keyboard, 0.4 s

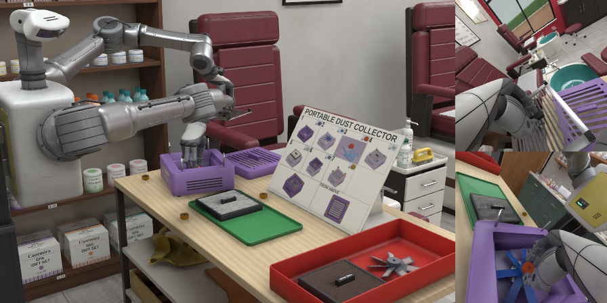R -113 607 1725, 0 100 0, -42 0 -91, 20, tips 16 33 134, 26 69 135, 6 68 135, -11 46 61. L -17 466 1956, 0 100 0, -60 0 -80, 7, tips 16 -37 134, 26 -60 135, 6 -59 134, -11 -47 60. Base. Camera 669, 0 31 95, 100 1 0

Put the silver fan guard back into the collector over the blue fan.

R> s1 e48 x15 L> x7
